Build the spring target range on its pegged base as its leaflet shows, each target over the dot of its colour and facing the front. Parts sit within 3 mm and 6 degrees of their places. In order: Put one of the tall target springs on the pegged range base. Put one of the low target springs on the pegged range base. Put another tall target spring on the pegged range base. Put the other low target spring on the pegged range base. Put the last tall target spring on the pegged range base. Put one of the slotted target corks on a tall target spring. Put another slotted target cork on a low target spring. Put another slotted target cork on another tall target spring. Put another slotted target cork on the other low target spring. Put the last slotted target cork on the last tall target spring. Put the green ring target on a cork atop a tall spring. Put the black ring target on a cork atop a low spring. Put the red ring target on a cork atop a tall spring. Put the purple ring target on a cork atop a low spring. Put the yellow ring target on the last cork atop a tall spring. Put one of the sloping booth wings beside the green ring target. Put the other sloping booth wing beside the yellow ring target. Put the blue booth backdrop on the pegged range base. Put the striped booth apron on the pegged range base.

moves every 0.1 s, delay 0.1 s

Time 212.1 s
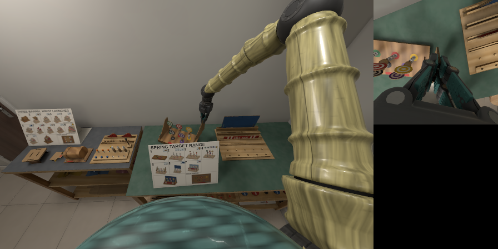C546 R527658416501600500587499450005e571511349

R469527496500489501500
R487538499500491501500
R497533500
R501521500
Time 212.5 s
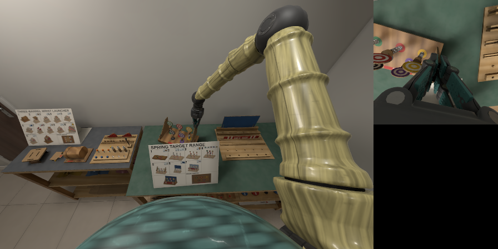C546 R518671414500600499592500462005e564520354

R500509499
hold
hold
hold
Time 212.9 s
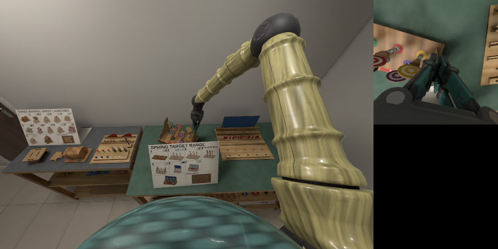C546 R518674415500600500592500462005e564521356

hold
hold
R501500500
R502500500e504501500
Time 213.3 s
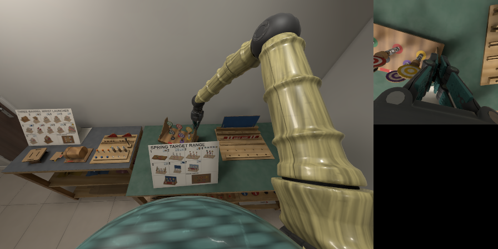C546 R519674415500600500592500462005e564522356

R503502499e504502500
R502503499e501503501
R500504500e499503502
R499504500e499503502
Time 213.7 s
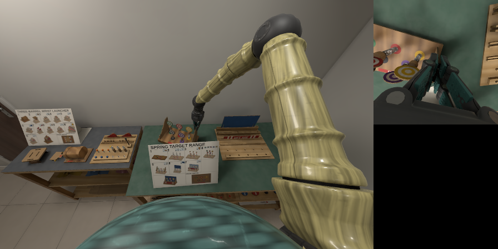C546 R519675415500600500592500462005e564523356

R500505500e499504502
R500505500e499503501
R500504500e499503501
R500504500e498502501
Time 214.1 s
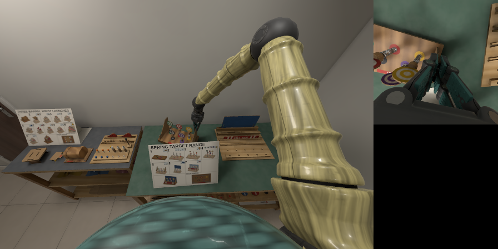C546 R519677415500600500592500462005e564524357

R500504500e498503502
R500505500e498504502
R500504500e498503501
Re499501500
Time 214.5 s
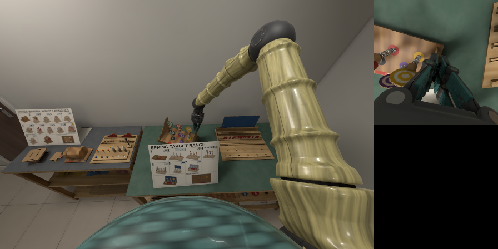C546 R519679415500600499592500462005e564525357

R500500500501500499500
hold
hold
R500500500500500500510
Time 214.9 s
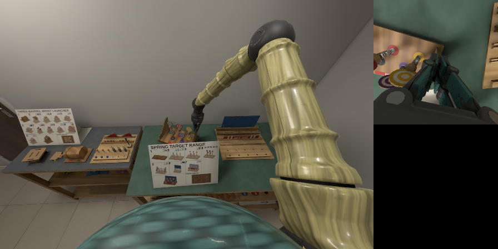C546 R519679415500600500592500462005e563525357

hold
hold
hold
hold
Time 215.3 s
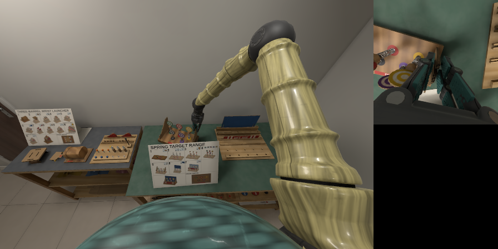C546 R519679415500600500592500462016e563525357

hold
hold
R500491500
R500481500
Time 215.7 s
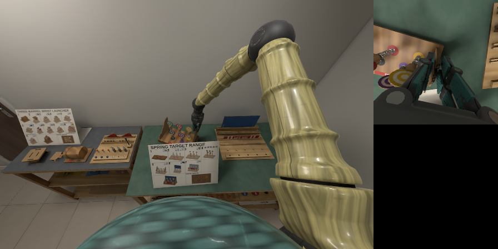C546 R519678414500600500592500462016e563524356

R500471500500502500500
R504465501500505500500e509477489
R518468505500510500500e517480489
R533477509500514500514e522486490
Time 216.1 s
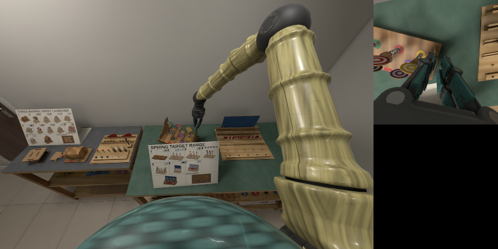C546 R523665416500600500589500454016e568515352

R543488512499515500500e525494493
R548495513499516500500e526500496
R549498514500516500500e525502496
R549498514500516500500e524503496
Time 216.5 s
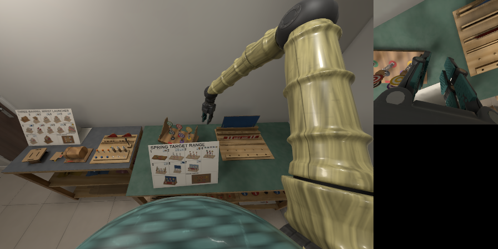C546 R543661421500600500575500434030e579514349

R550498514500515499500e524504497
R549499514500515499500e523505497
R549500514500516500500
R549499514501516500500
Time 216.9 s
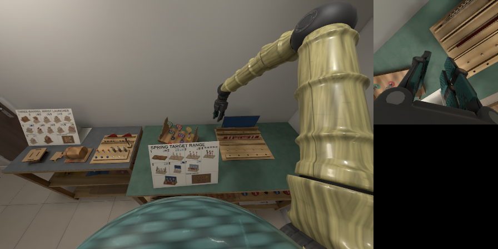C546 R565661428500600499558500418030e590517348

R549498514501516499500
R549498513500515499500e520509498
R548498513500515500500e522511498
R550499514500516500500e519512498
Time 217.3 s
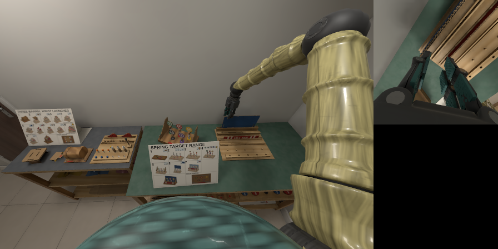C546 R587660434499600500537500407030e599520347

R549499514500516499500e517513499
R548499513501515499500
R544501512501514499500
R537506510500513500500
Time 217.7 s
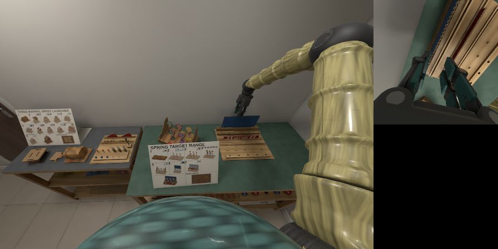C546 R608660440500600500514500401030e606527347

R524510507500510500500
R511512503500506499500
R502507501
hold
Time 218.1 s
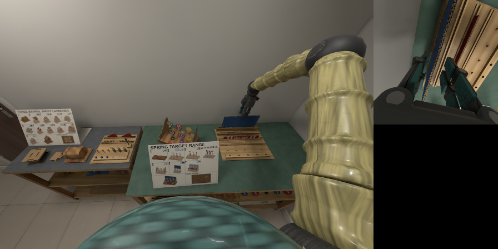C546 R615665442500600499503499400030e607532348

R498499499
R499500499501500500500
hold
hold
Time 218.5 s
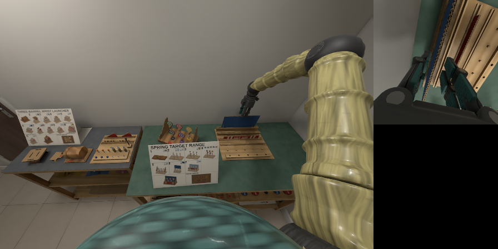C546 R615665442500600500503500400030e607532348

R499506500
R499513500
R499519500
R500520501
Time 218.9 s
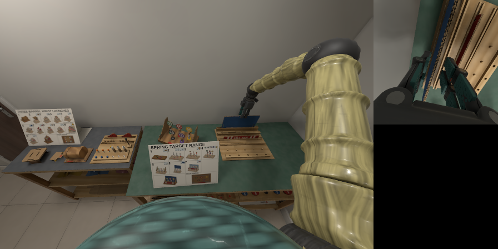C546 R615670442500600500503500400030e607535350

R500515500
R500508499
hold
R499500499
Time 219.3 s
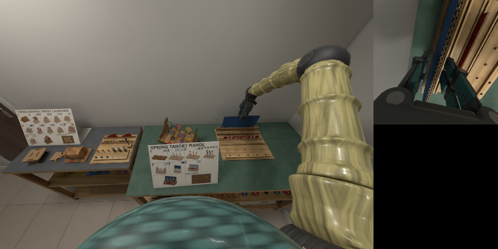C546 R615675442500600500503500400030e607538351

R499500500500500500470
hold
hold
R500499499
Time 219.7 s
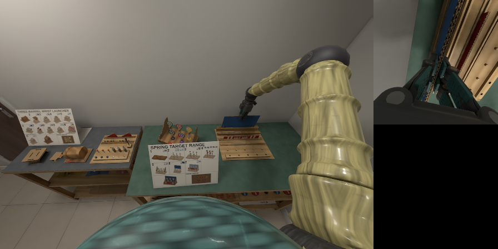C546 R615675442500600500504500400006e607539351

Re503501499
hold
hold
hold
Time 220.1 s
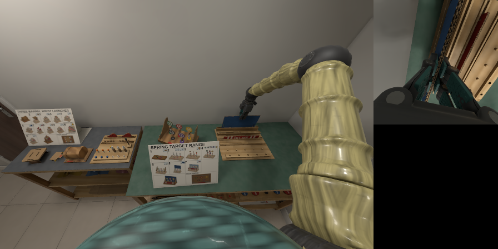C546 R615675442500600500504500400005e607539351

hold
hold
R499499499
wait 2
R499489499
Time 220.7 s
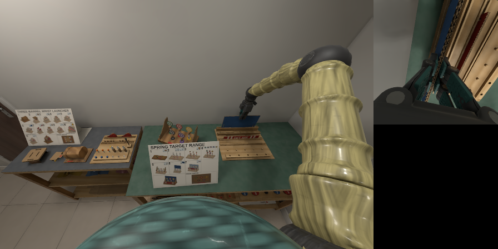C546 R615675442500600500504500400005e607538351

R499479499
R498469500
R496463499500501500500
R487459498500502500500e496472491
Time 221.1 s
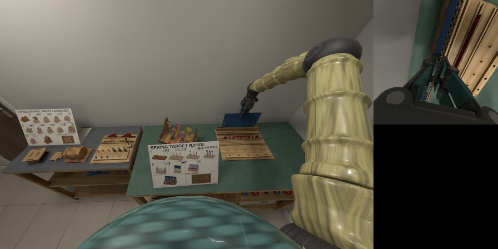C546 R614663442500600500503501400005e607530348

R476460497499504500500e489470491
R462469496499504499500e479472496
R451478495500504499500
R448482495500504500500
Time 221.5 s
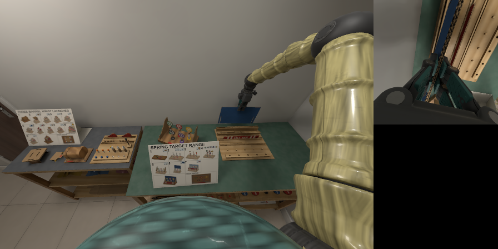C546 R599649440500600501497501400005e599517345

R449482495499504501500
R449482494499504501500
R449481495500504500500e470481497
R448482495500504500500e471483497
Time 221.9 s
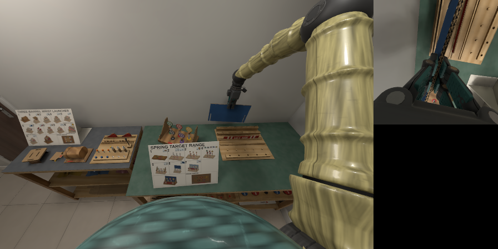C546 R577642438500600500491500400005e585508345

R448482495500504500500e470484496
R449482495500504500500
R449482494500503501500
R449482494500503501500
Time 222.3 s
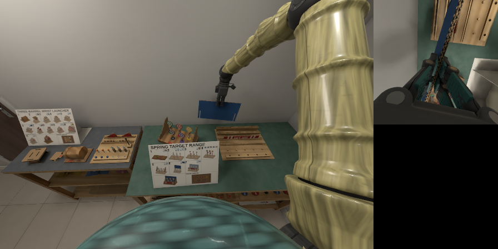C546 R554634435500600501485501401005e571501342

R449482494500504500500
R449482495500504500500e469490495
R448482495499504500500e471492495
R449483495499504500500
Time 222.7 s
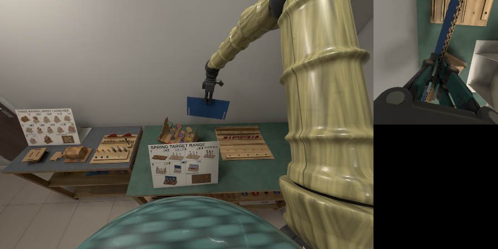C546 R532626433501600500479500402005e556496340

R449482495500504501500
R449482494500504501500
R449481494500504500500e470494492
R449482495500504500500
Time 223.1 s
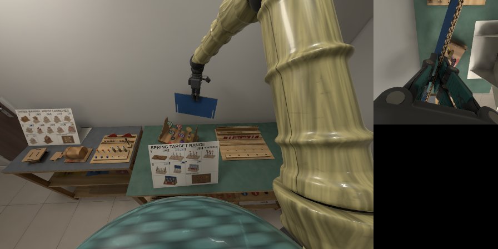C546 R510618431500600500473500404005e541493337

R450486495500504500500
R456501495500505500500
R465519496500505501500
R480535498500503501500e486518511
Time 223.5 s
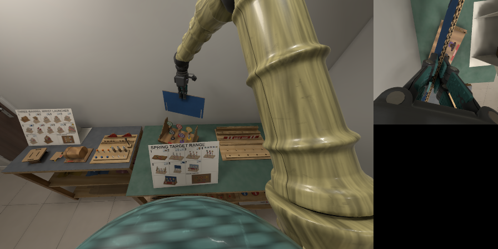C546 R491619429501600500466500406005e528495336

R494541500e493520514
R500534500e497516511
R500521500501500500500e498511507
R499508499
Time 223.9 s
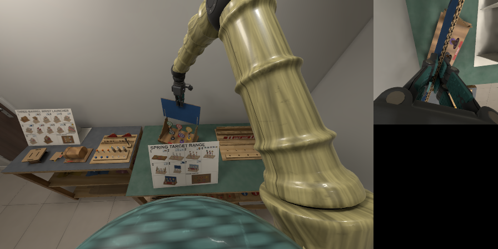C546 R488633428500600500465500406005e525502340

hold
hold
R501500500
hold
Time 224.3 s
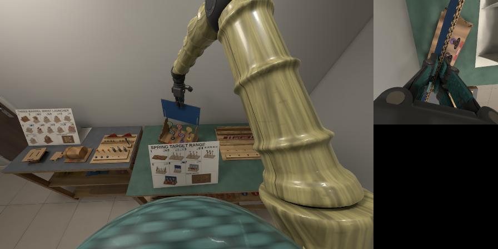C546 R488633428500600500465500406005e525502340

hold
R500500500
R501500500
hold
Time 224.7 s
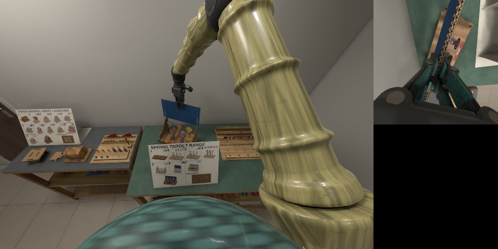C546 R489634429500600500465500406005e525502341

hold
hold
R500500499500501500500
R501502499500502500500
R501503499500503500500
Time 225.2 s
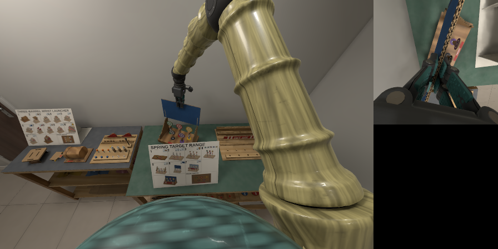C546 R489634428500600500464500407005e525502341

R501505499
R500505499
R500505499
R500505500
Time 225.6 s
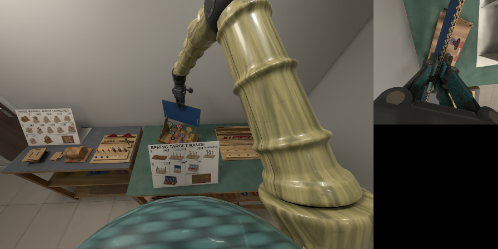C546 R489636428500600500462500407005e524503341

R500505500
R500505500
R500505499
R500505499
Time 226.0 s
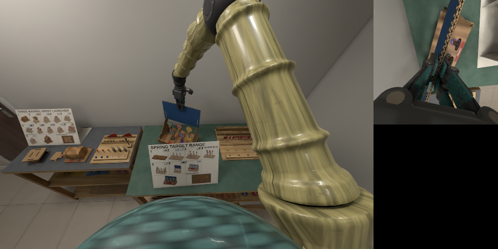C546 R489638428500600500462500407005e524505342

R500505500
R499506500
R499506500
R500505500
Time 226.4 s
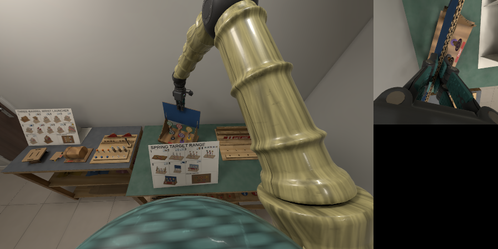C546 R489641428500600500462500407005e523506343

R500504500
R500504499
R500505500
R500505500
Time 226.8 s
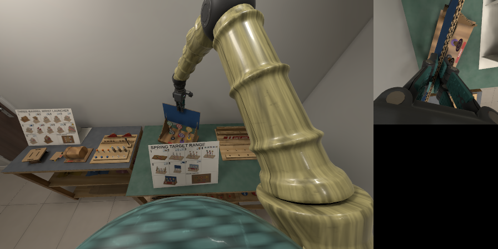C546 R489643428500600500462500407005e523508344

R500505500
R500505499
R500505499
R500505500
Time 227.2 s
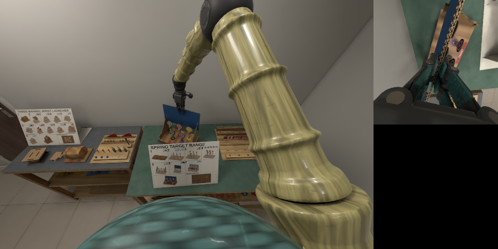C546 R489646428500600500462500407005e523509344

R500506500
R500505500
R500505500
R500505500
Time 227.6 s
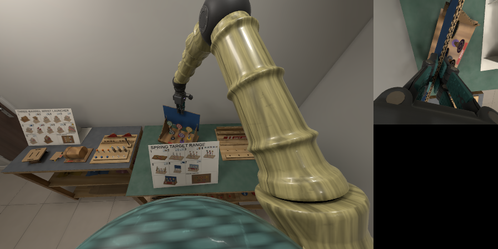C546 R489648428500600500462500407005e522510345

R500505500
R500505500
R500505499
R500505499e503504504
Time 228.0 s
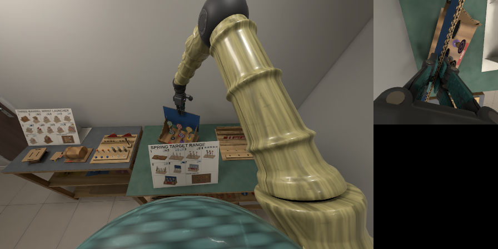C546 R489651428500600500462500407005e522512346

R500505500
R500505500
R500505500
R500505499
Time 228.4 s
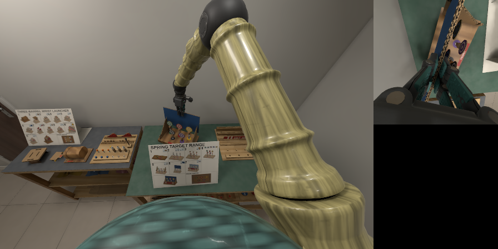C546 R489653428500600500462500407005e523514347

R500504499
R500505500
R500505500
R499505500
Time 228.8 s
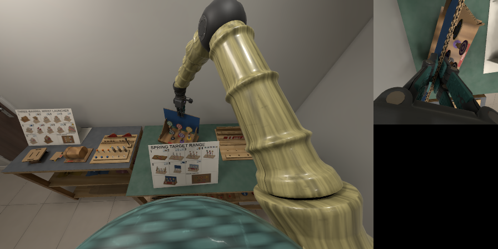C546 R489656428500600500462500407005e522515348

R499505500
R500505500
R500505500
R500505500
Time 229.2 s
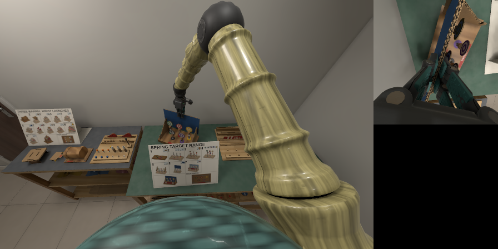C546 R489658428500600500462500407005e522517349

R500505499
R500505499
R500505499
R500505500
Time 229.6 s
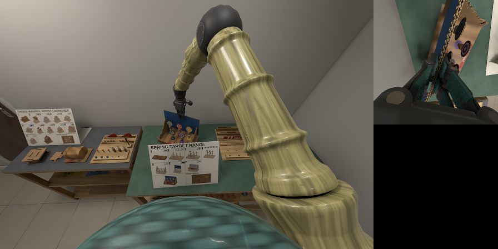C546 R489661428500600500462500407005e522518349

R500505500
R500506500
R500506499
R500505499
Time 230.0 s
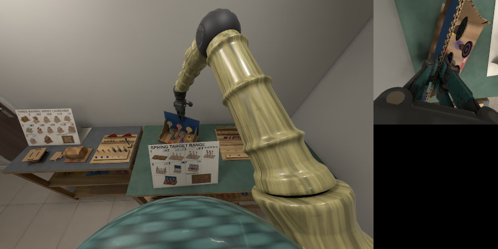C546 R489663428500600500462500407005e521520350

R500505500
R500505500499500499500
R500505500
R500505499
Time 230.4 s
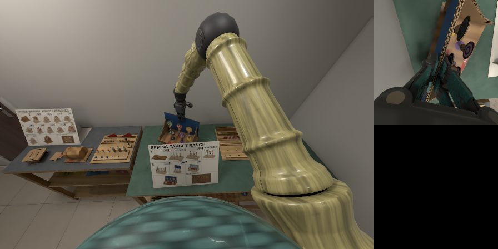C546 R489665428500600500462500407005e521522351

R500505499
R500505499
R500506500
R500505500
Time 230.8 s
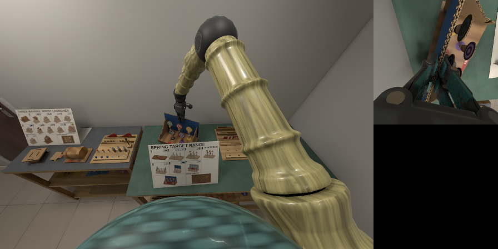C546 R489668428500600500462500407005e521523352

R500503500
hold
hold
R500500499500500500518
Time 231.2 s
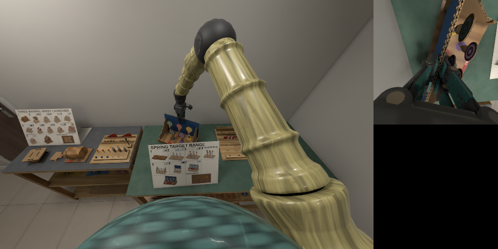C546 R489669428500600500462500407005e520524352

hold
hold
R500500500
hold
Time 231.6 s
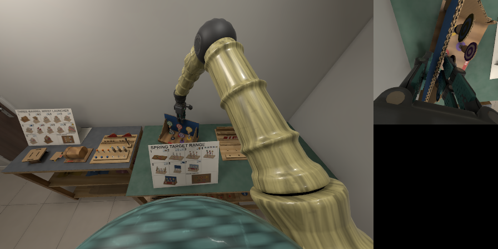C546 R489669428500600500462500407024e521524352

hold
hold
R500490500
R500480500e504487495
R500470500e506480492
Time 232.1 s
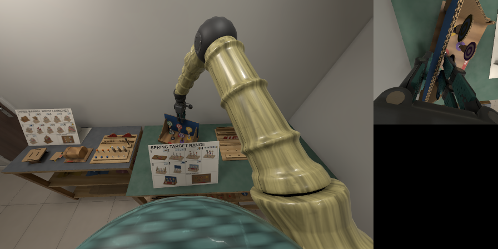C546 R489665428500600500462500407024e521521350

R504466499500499500500e508477490
R519468498500497500500e517475491
R534476496500496500500e527477494
R545492495500496500500e532485499
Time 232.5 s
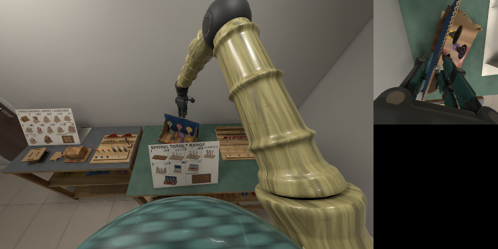C546 R497652427500600500466500406024e529510347

R550508495499496500503
R550515495499496500503
R549516496500495500500
R549516494500495499500e534503506
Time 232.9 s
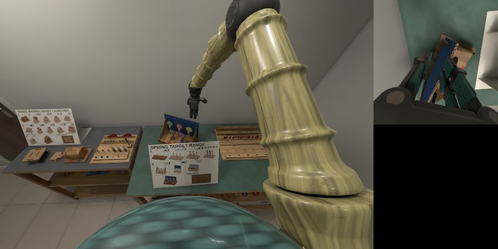C546 R519657425500600500472500404027e543509348

R550516494500496499500
R550517494500496500500
R550517495500496500500
R550516495500496499500
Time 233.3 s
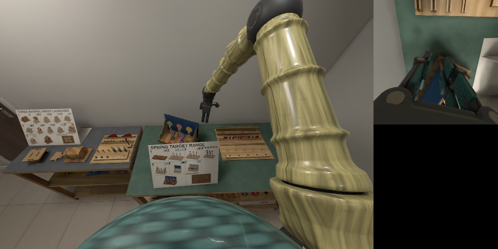C546 R541664423500600500479500402027e558512351

R549515494500496499500e536509502
R550516494500495500500e539510501
R550516494500495500500e537511501
R550516494500496500500
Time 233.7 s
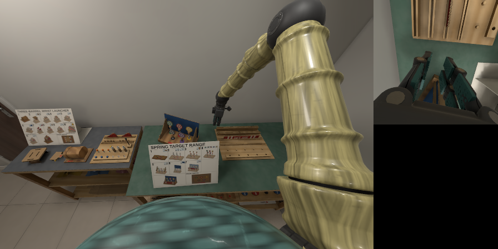C546 R563671421500600500486500401027e575516351

R549516494500496500500
R549516495500496499500
R549516495500496499500
R550516494500496500500e538515495
